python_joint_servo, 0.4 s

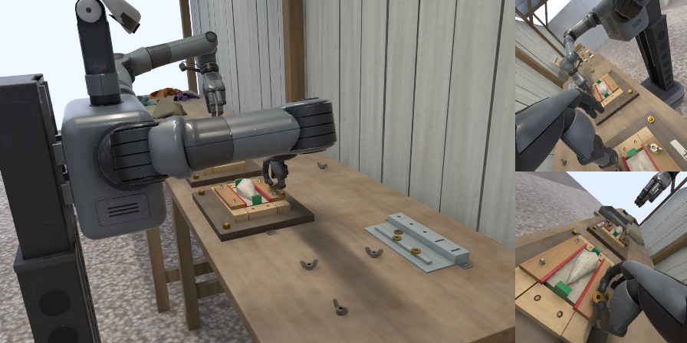R joints 90 37 -86 104 100 -40 -12, 477 141 78, 0 0 -100, -3 100 0, 5, tips 17 32 107, 25 62 109, 6 45 65, -13 42 59. L joints 63 108 -58 77 144 -104 -95, 416 539 242, 1 0 -100, 0 100 0, 71, tips 16 -3 123, 27 -90 125, 6 -90 125, -13 -40 66. Torso joints 612. Base. Camera 23 -981 542, 32 89 -32, 93 -36 -6
right.servo_j([1.573, 0.646, -1.507, 1.817, 1.743, -0.692, -0.206])
right.gripper.move(0.005)
right.move_thumb(0.017, 0.032, 0.107)
right.move_index(0.025, 0.062, 0.109)
right.move_middle(0.006, 0.045, 0.065)
right.move_ring(-0.013, 0.042, 0.059)
left.servo_j([1.098, 1.886, -1.020, 1.338, 2.505, -1.810, -1.654])
left.gripper.move(0.071)
left.move_thumb(0.016, -0.003, 0.123)
left.move_index(0.027, -0.090, 0.125)
left.move_middle(0.006, -0.090, 0.125)
left.move_ring(-0.013, -0.040, 0.066)
torso.move(0.612)
base.move(0.000, 0.000, 0.000)

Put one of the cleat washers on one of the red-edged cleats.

right.servo_j([1.549, 0.624, -1.477, 1.760, 1.816, -0.742, -0.264])
right.gripper.move(0.000)
right.move_thumb(0.018, 0.035, 0.106)
right.move_index(0.025, 0.059, 0.108)
left.servo_j([1.098, 1.885, -1.019, 1.338, 2.505, -1.810, -1.653])
left.move_index(0.028, -0.090, 0.125)
